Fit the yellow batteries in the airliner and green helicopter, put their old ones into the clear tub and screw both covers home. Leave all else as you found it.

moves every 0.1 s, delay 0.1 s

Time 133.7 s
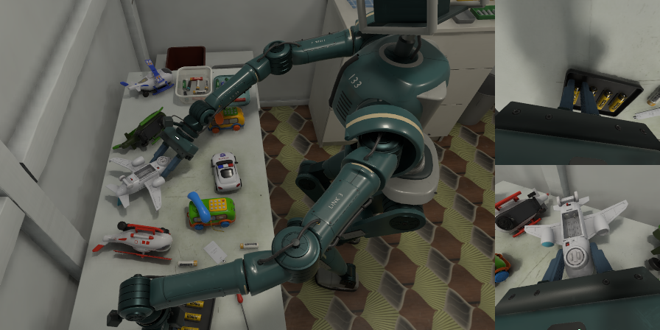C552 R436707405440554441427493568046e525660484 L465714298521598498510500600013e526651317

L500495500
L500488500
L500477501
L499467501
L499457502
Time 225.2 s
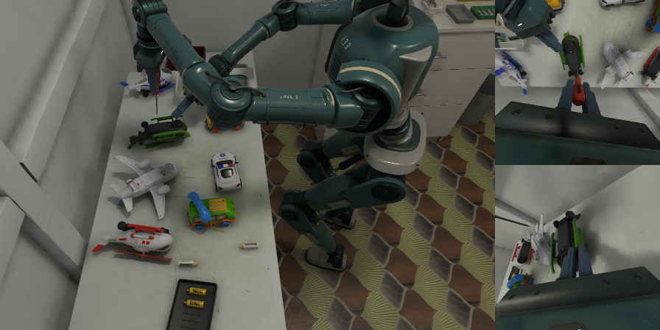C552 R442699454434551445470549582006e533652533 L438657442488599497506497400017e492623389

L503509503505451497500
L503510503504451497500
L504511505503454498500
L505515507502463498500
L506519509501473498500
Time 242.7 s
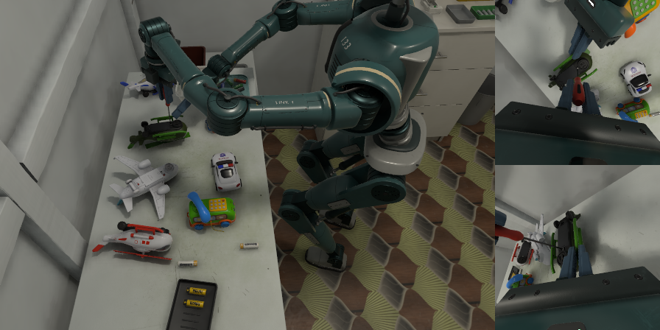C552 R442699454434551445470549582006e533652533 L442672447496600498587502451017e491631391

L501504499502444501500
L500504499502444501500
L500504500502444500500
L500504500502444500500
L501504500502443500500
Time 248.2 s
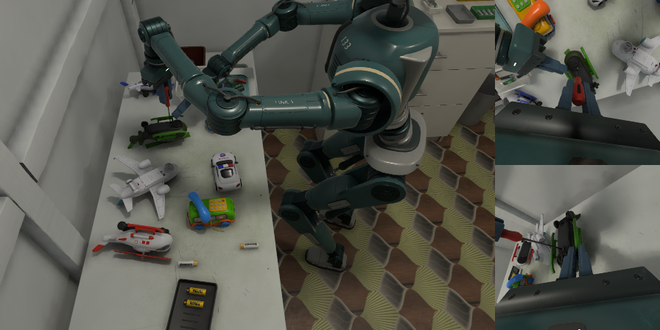C552 R442699454434551445470549582006e533652533 L441672447497600498460496409017e491632391

L500504499502443501500
L500504499502443501500
L500504499502443501500
L500504499502443500500
L500504499502443500500
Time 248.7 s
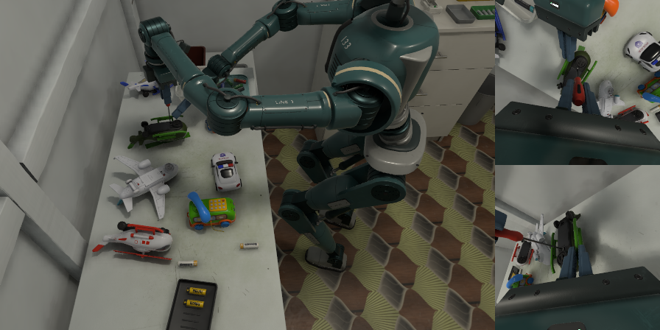C552 R442699454434551445470549582006e533652533 L442672447496600498560501420017e491631391

L500504499501443501500
L501504499501443501500
L501504499502443500500
L501504499502443500500
L501504499502443500500
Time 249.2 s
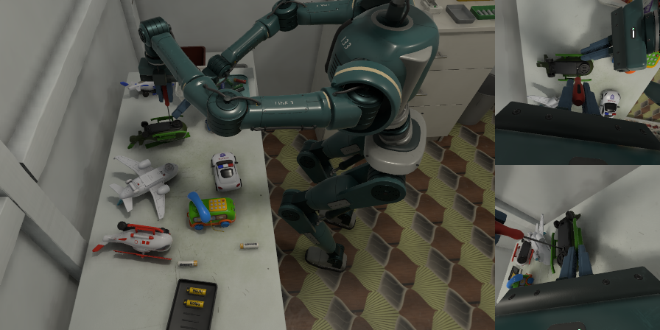C552 R442699454434551445470549582006e533652533 L442672447496600498596504526017e491632391

L501504500502443500500
L501504500502443500500
L501504500502443500500
L501504500502443500500
L500504500502443499500
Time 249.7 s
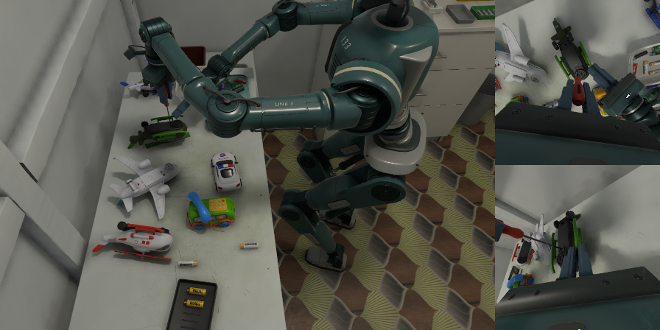C552 R442699454434551445470549582006e533652533 L442672447496600498532503595017e491633391

L500504500502443499500
L501504500502443500500
L501504500502443500500
L500503500502447500500
L501499501501467500500
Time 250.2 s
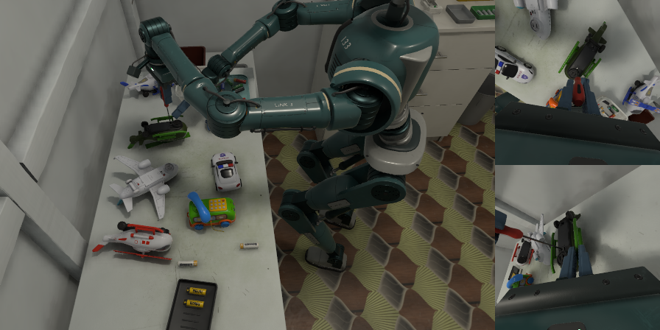C552 R442699454434551445470549582006e533652533 L442672447496600498425498566017e491634392

L501494501
L501493500500498499500
hold
hold
hold
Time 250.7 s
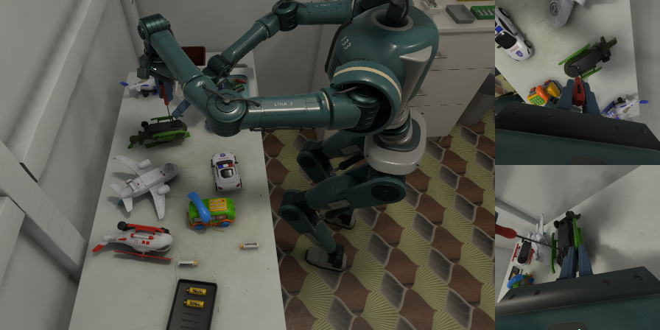C552 R442699454434551445470550582006e533652533 L442670447497600498414499550017e491633392

L501493497500500500507
L504486491500501500500
L509481478500505500500e505485477
L515481466500510500500e509483464
L520486455500517499500e515489453
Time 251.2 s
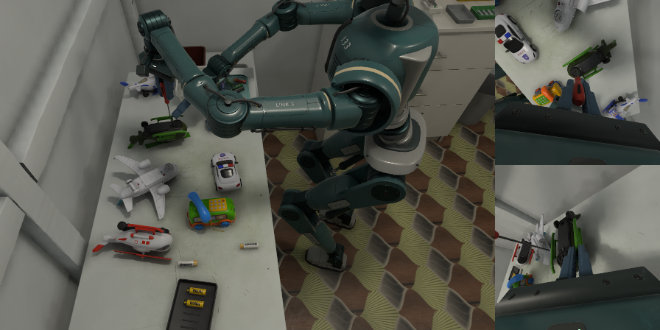C552 R442699454434551445470550582006e533652533 L445664440496600498416498555017e493628382

L522494447499523498500e522494446
L524498444499526498500e525498448
L525500443500528498507
L524501443500528499500
L524500443499528499500
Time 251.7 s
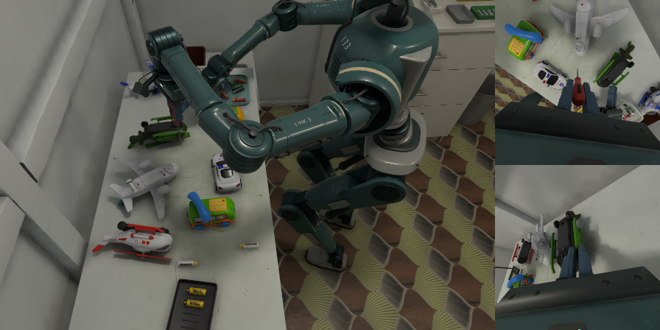C552 R442699454434551445470550582006e533652533 L458661411497600499450500587017e508629354

L524500443499528499500
L524500443499528499500
L524500443499528499500
L524500444499527499500
L524500444499527499500
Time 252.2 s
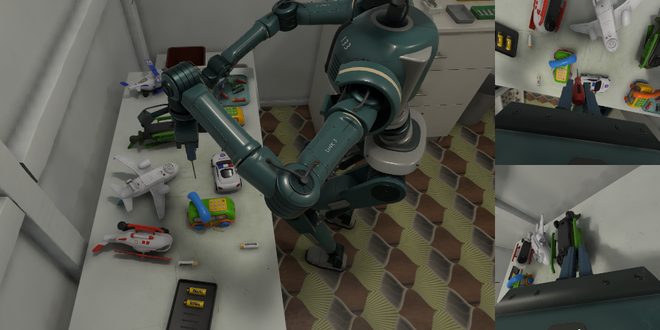C552 R442699454434551445470549582006e533652533 L472661379498600499501501600017e531634335

L524500444499528499500
L524500443499528499500
L524500443499528499500
L524500444500528499500
Re500499500 L524501445500527499500e538494493
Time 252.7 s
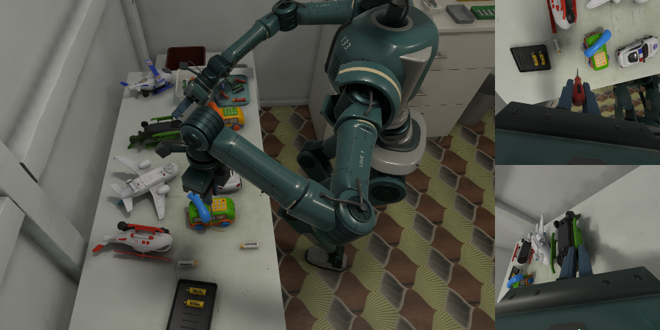C552 R442699454434551445470550582006e533652533 L484661351499600499547501588017e550637328

L523502445499527500500e539482496
L522505447499525500500e537478498
L519516455500520500500e532477501
L515530465499514500500
L510542476499507500500
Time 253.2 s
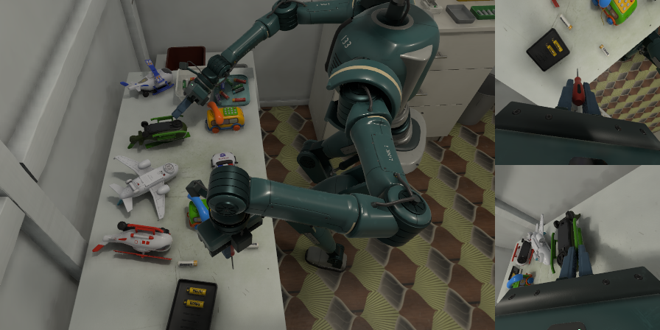C552 R442699454434551445470550582006e533652533 L498667321500600500583500555017e572628327

L506548485
L504543491500501500500
L502534496
L499521501
L497511505
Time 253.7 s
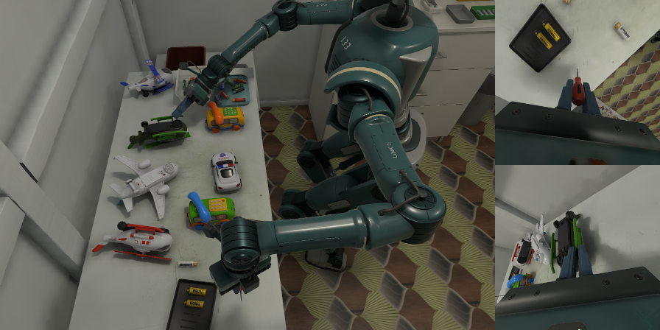C552 R442699454434551445470550582006e533651533 L501689314500600500586500552017e574629327

L495505509
L492504513e494505499
L489506517500500500507
L488508520
L488511522
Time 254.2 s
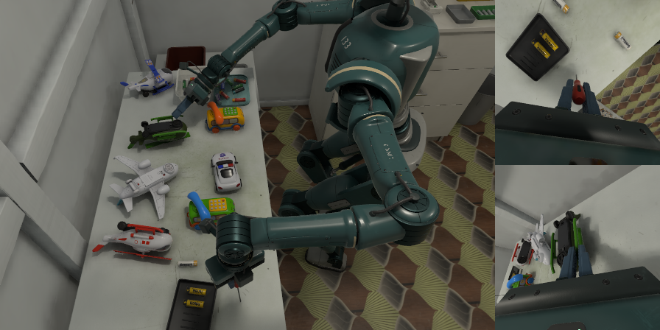C552 R442699454434551445470549582006e533651533 L496692321500600499586500552017e571630327

L487513522
L487515522
L488516521
L489518519
L490520517
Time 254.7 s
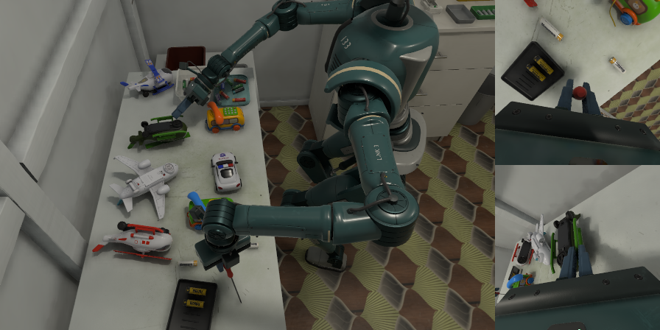C552 R442699454434551445470550582006e533651533 L489700332500600499586500552017e562631327

L492522515
L493522513
L494521510
L495519508
L497514505
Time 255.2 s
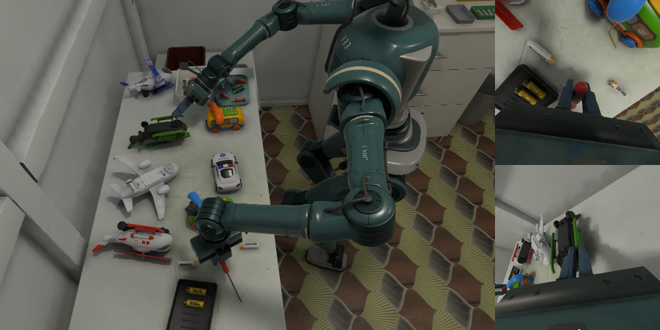C552 R442699454434551445470550582006e533651533 L485710339500600499586500552017e556632327

L498508503
L499504501
hold
L500500500
hold
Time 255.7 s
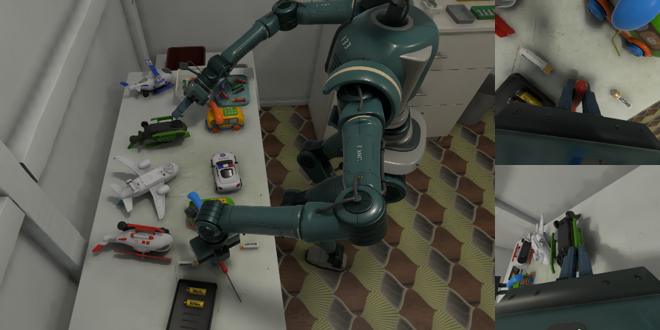C552 R442699454434551445470550582006e533651533 L484715341500600499586500552017e553633328

L500500500501500500514
L500500500501500500507
L500500500500500500500
hold
hold
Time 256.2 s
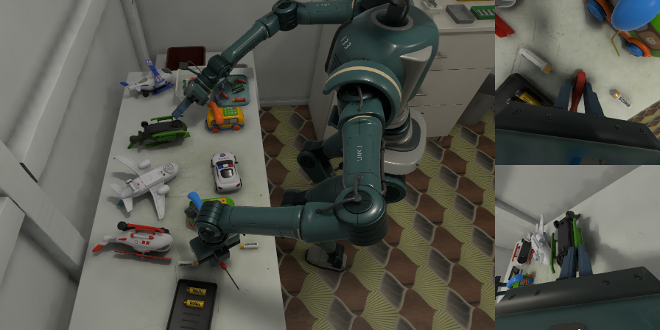C552 R442699454434551445470549582006e533651533 L484715341500600500586500552024e554633328

hold
hold
L500491500
L500480500e509502498
L500465501
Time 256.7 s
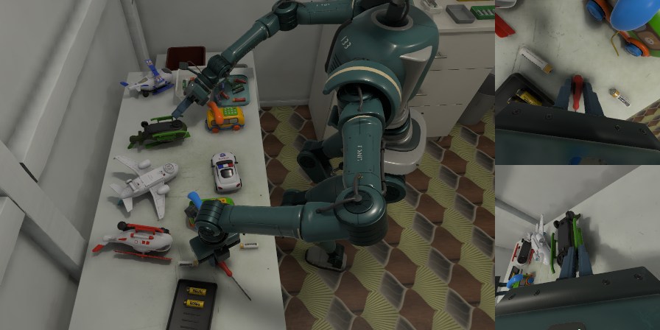C552 R442699454434551445470549582006e533651533 L484713341500600500586500552024e554633328

L498453504
L494452513500498500500
L489459525500495500500
L483473539500489500500
L478486551500483500500
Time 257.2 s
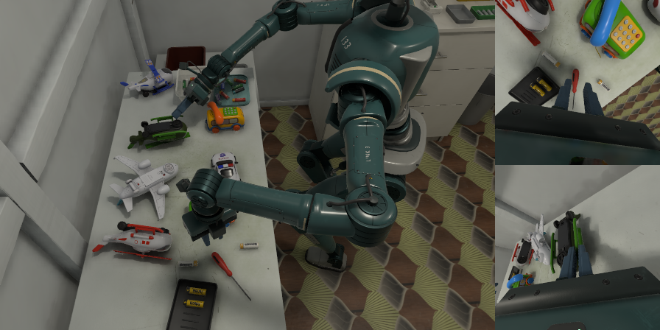C552 R442699454434551445470549582006e533651533 L481689349499600500582501557024e552633328

L475495557500480500500
L475500559500478500500
L475501559500477500500
L475500559500476501500
L475500559500476501500e454505530
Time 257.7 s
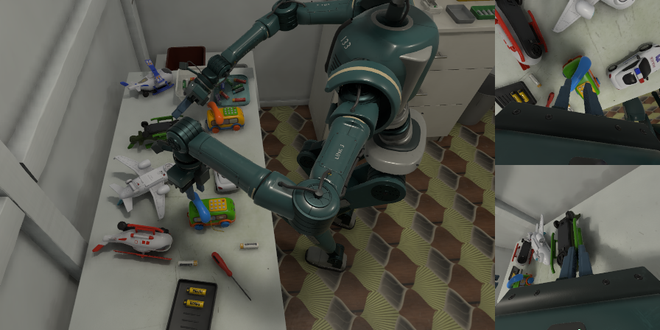C552 R442699454434551445470549582006e533651533 L467687380500600499553501585024e525638339

L475500558500477501500
L474500558500477501500
L475500558500476501505
L475500559500476502500
L475500559500477502500
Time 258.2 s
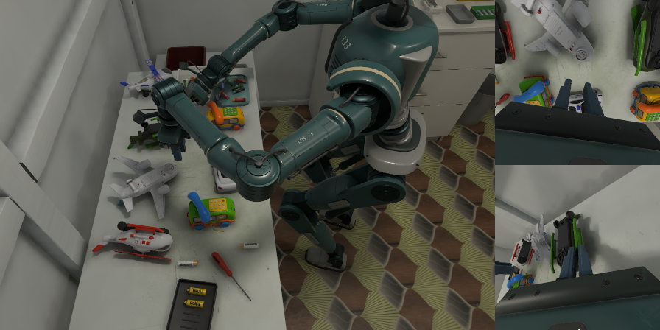C552 R442699454434551445470549582006e533651533 L454687410499600497515503599024e506640356

L475502558501478502497
L476505556501480502500
L480511546500485501500
L484517535500491501500
L490518520
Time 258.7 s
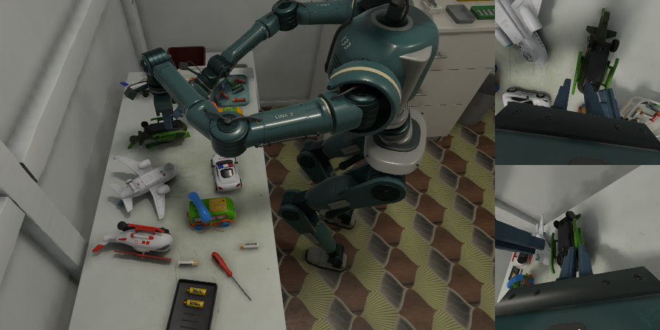C552 R442699454434551445470550582006e533651533 L440690442498600496475503597026e491642390

L496514507
L498507501
hold
L500501499
hold
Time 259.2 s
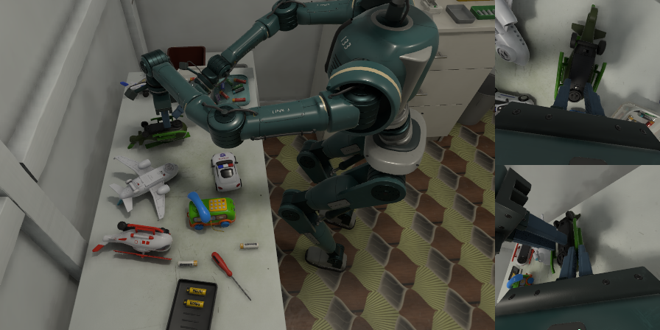C552 R442699454434551445470550582006e533651533 L438695446497600497474502596026e491644392

hold
hold
L500501500500499500500
L500502501
L500504501
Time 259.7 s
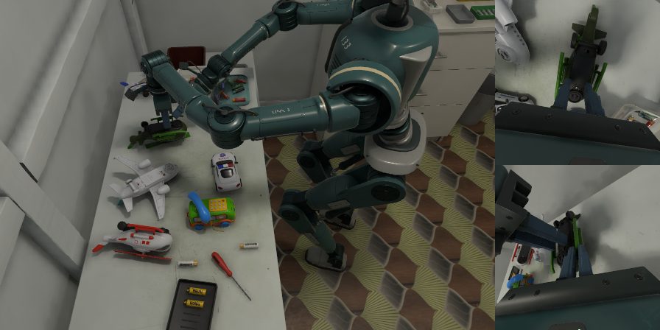C552 R442699454434551445470549582006e533651533 L438695446497600497473502596026e491644392

L500505500
L500504500
L499504500
L499504500
L500500500
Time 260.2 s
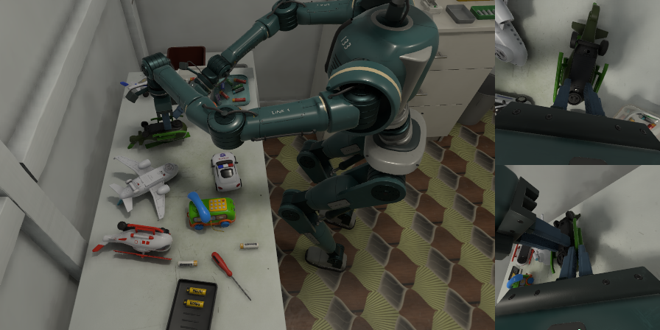C552 R442699455434551445470549582006e533651533 L438697446497600497473502596026e491645392

hold
hold
hold
hold
hold
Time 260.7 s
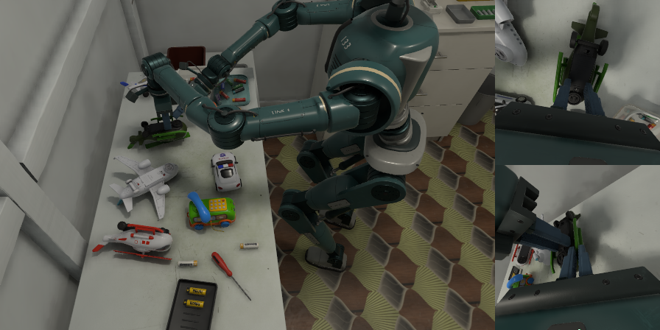C552 R442699454434551445470549582006e533651533 L438697446497600497473502596026e491645392

hold
L500500500500500500513
hold
hold
hold
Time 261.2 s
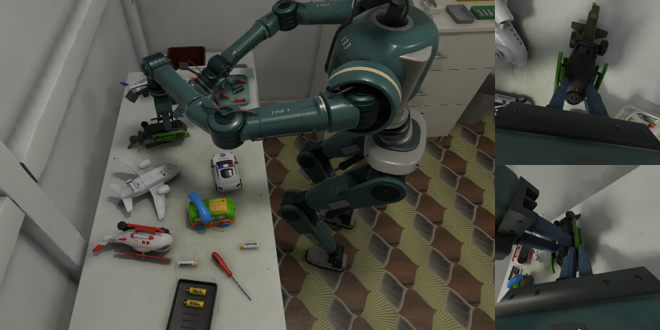C552 R442699454434551445470549582006e533651533 L438697446497600497473502596039e491645392

hold
L500501500
L499502500
hold
L500501500
